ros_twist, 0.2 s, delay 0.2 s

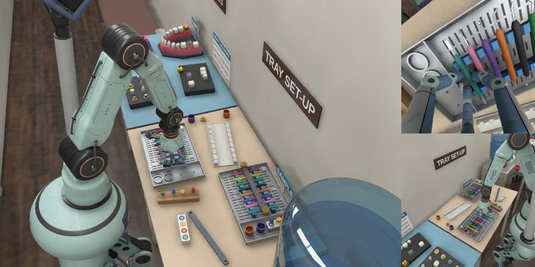R 257 172 31, -1 7 -100, 79 61 4, 23, tips 0 -21 146, 14 8 149, -20 10 146. Base. Camera 212 -934 1168, 10 73 -67, 99 -16 -2

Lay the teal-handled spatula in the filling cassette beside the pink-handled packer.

twist: {linear: {x: 0.000, y: -0.004, z: 0.036}, angular: {x: 0.00, y: 0.00, z: 0.00}}
gripper: {position: 0.027}
thumb: {thumb_x: 0.000, thumb_y: 0.000, thumb_z: 0.000}
index: {index_x: 0.025, index_y: 0.015, index_z: -0.001}
middle: {middle_x: 0.000, middle_y: 0.000, middle_z: 0.000}
cmd_vel: {linear: {x: 0.000, y: 0.000}, angular: {z: 0.00}}
